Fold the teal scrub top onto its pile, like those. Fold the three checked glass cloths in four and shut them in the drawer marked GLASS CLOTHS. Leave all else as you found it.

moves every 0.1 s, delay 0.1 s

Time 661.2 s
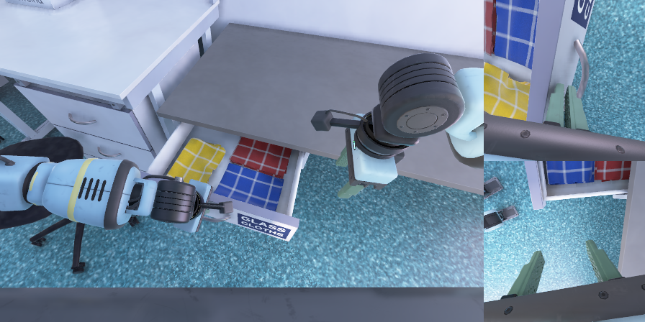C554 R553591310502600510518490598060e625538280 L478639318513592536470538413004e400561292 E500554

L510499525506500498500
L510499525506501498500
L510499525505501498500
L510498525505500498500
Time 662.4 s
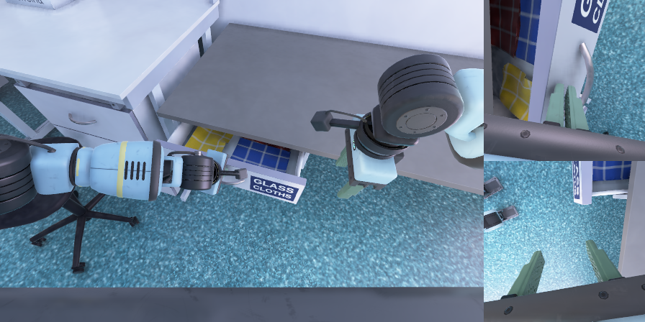C554 R553591310502600509518490598060e625538280 L489639348519581555474558423004e412564296 E500554

L508499520504501498500
L507499519504501498500
L507499517504500499500
L506500516504500499500
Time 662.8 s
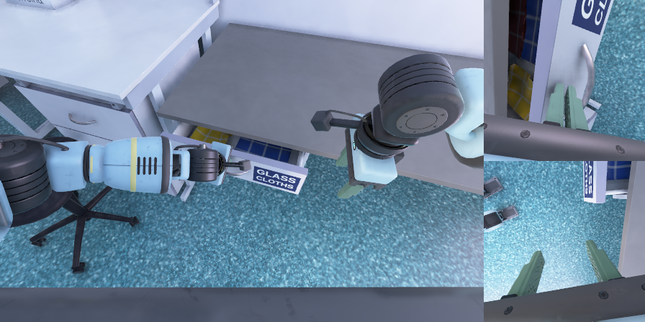C554 R553591310502600510518490598060e625538280 L491639357521577560475563427004e415565297 E500554

L506500516504500499500
L506500514503500499500
L505500513503500499500
L505500511
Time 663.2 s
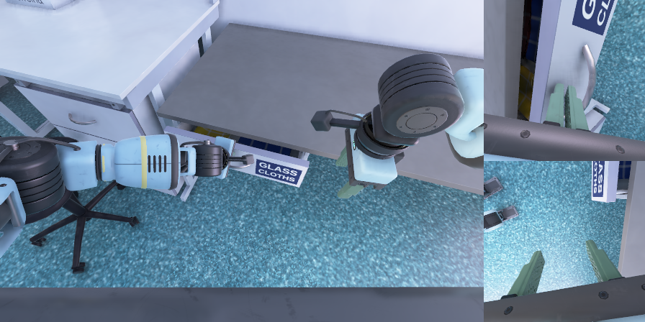C554 R553591310502600510518490598060e625538280 L494639363522574563476567429004e418566297 E500554

L504500510502500499500
L504500509502500499500
L504500508502500499500
L503500506502501500500
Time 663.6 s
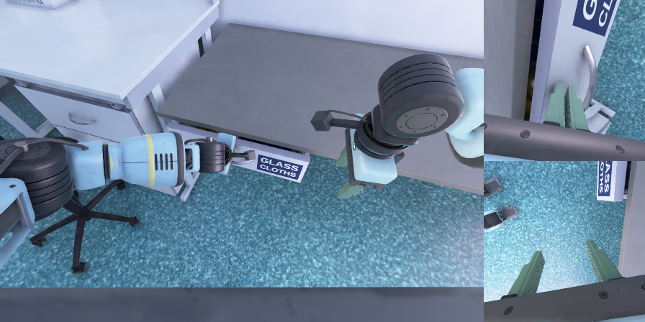C554 R553591310502600510518490598060e625538280 L495639368523572566477569432004e422568298 E500554

L502500505
hold
hold
hold
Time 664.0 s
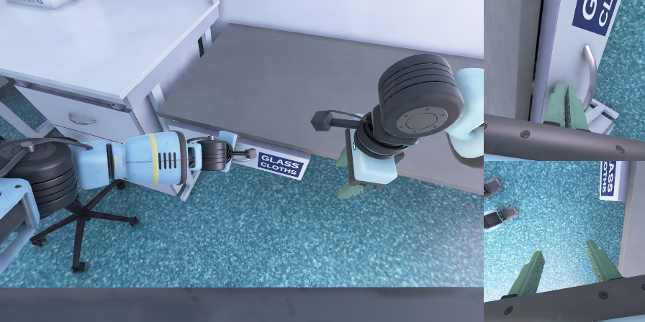C554 R553591310502600510518490598060e625538280 L496639369523571566477570433004e422568298 E500554

L502499501
L503499503501500499500
L504499504
L504500504
L503500504
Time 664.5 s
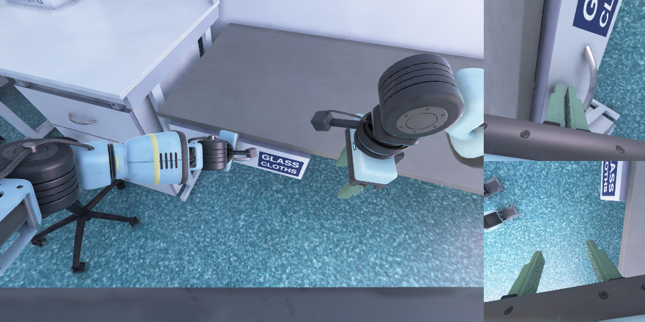C554 R553591310502600510518490598060e625538280 L497638371523570567478571433004e424568298 E500554

L502500505
L501500505
L501500504e505496502
L501500504
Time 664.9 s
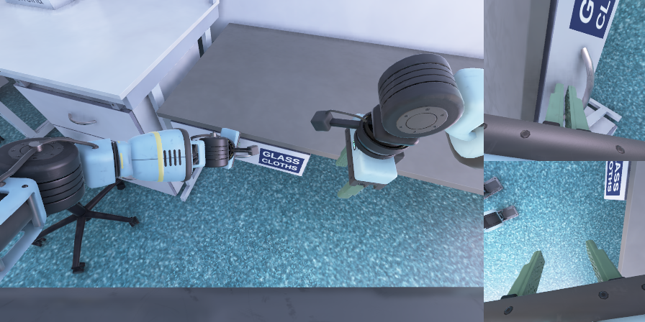C554 R553591310502600510518490598060e625538280 L498638373524570567478571433005e426568299 E500554

L501500504
L500502503
L501501504
L502500504
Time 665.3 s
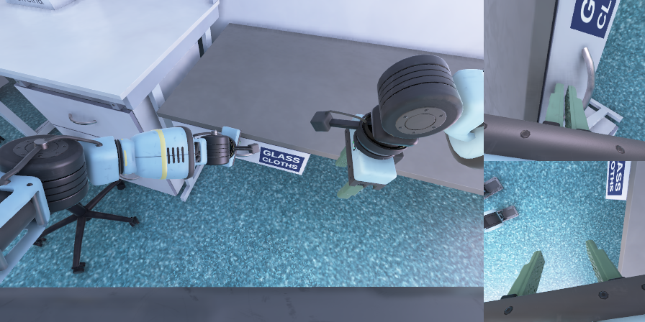C554 R553591310502600509518490598060e625538280 L498639374524570567478571433005e427567299 E500554

L502500504
L502500506
L502500507
L500500500
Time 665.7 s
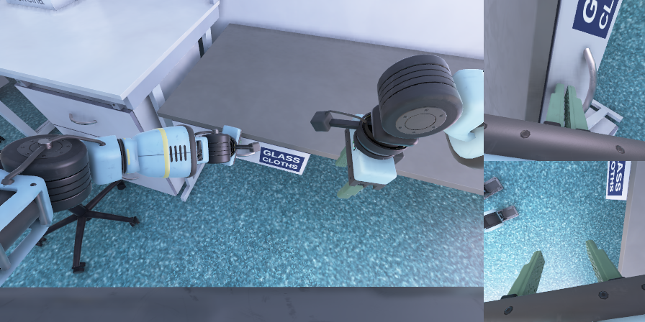C554 R553591310502600510518490598060e625539281 L499639376523571567478571433003e429567300 E500554

hold
L500500501500500500500
hold
hold
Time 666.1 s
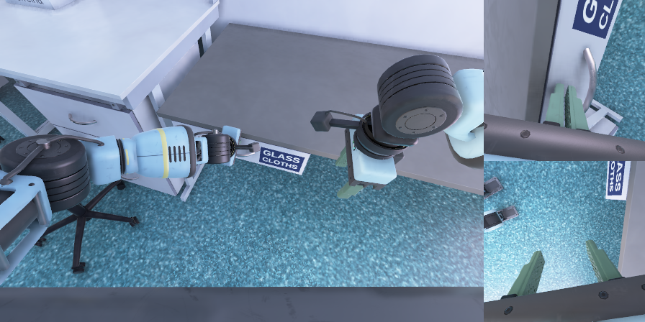C554 R553591310502600510518490598060e625538280 L498639375523571567478571433004e428567299 E500554

hold
L497495491499500501500
L493490482498501501505
L490486478497501501500
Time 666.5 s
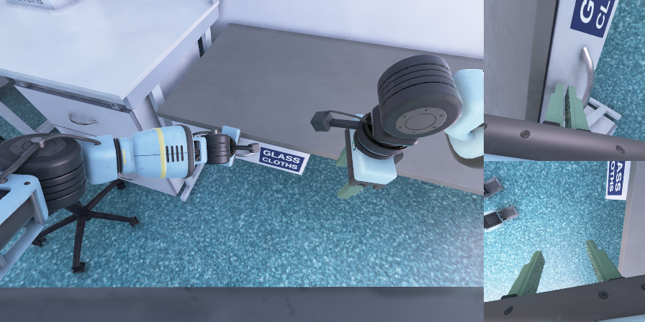C554 R553591310502600509518490598060e625538280 L497636371523572566477570432009e424566299 E500554

L490484477497500501510
L489481477494500502500
L487479477490500504511
L485474477489500504500
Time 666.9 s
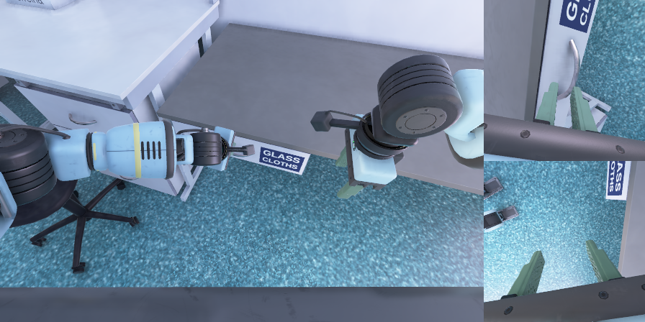C554 R553591310502600509518490598060e625538280 L492628361520578559474562426030e415559299 E500554

L483472477489500504511e482470501
L481470478489500504500e482469499
L480470478488499504510e482472497
L480471478488497503500e484475496
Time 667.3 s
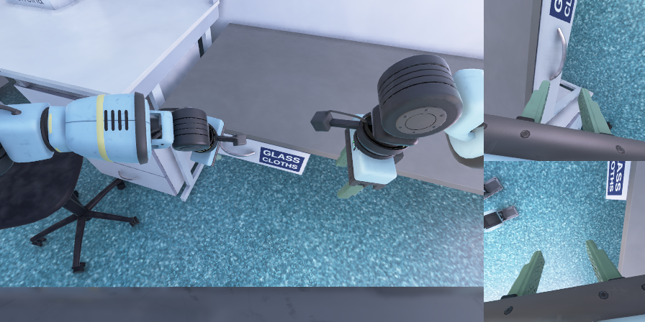C554 R553591310502600510518490598060e625538280 L484615351516588545472548417051e407546299 E500554

L479473478489494503510
L479472479489491503500
L478474479489490502509
L477474479489489502500
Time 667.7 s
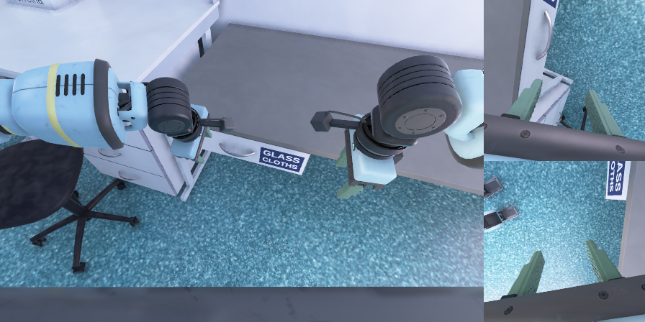C554 R553591310502600509518490598060e625539280 L476605342509594533478534409068e402540297 E500554

L475474479489489502509
L475474480489489502500
L476476482490490502500
L485485489493494501500
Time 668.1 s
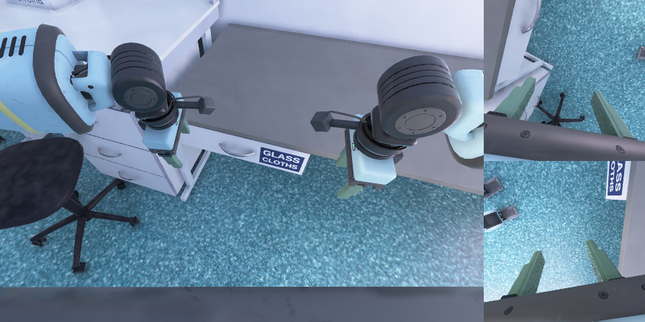C554 R553591310502600509518490598060e625539280 L464593332502598517495517402080e393532292 E500554

hold
hold
L500500500
hold
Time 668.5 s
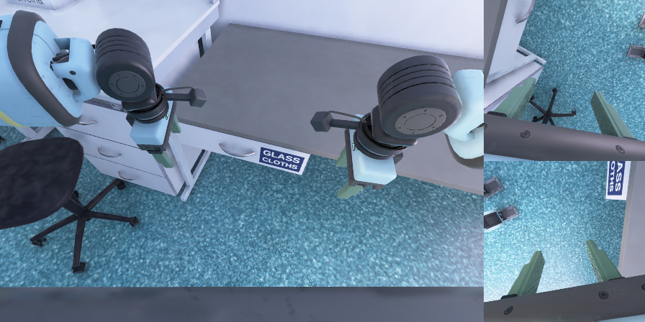C554 R553591310502600509518490598060e625539280 L463591331501599515496515401080e392531291 E500554

L500500500
hold
hold
hold
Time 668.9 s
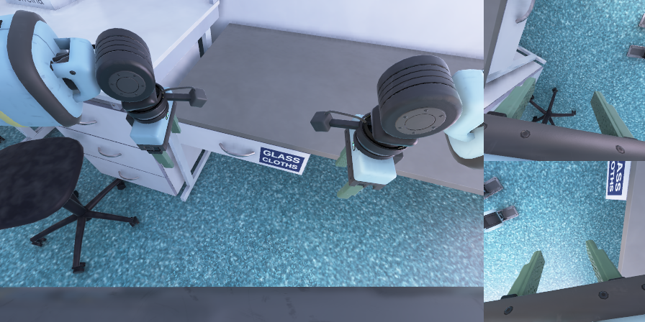C554 R553591310502600510518490598060e625539280 L463591331501599515496515401080e392531291 E500554

hold
hold
hold
hold
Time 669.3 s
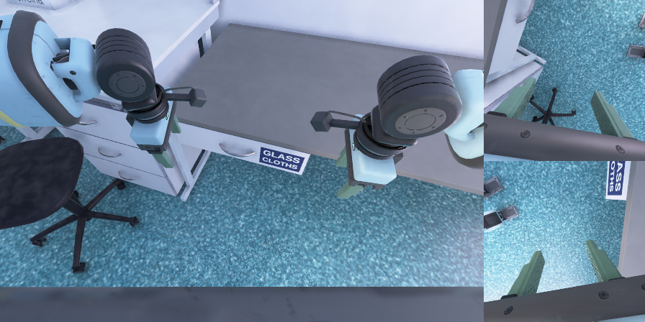C554 R553591310502600510518490598060e625539280 L463591331501599515496515401080e392531291 E500554

done
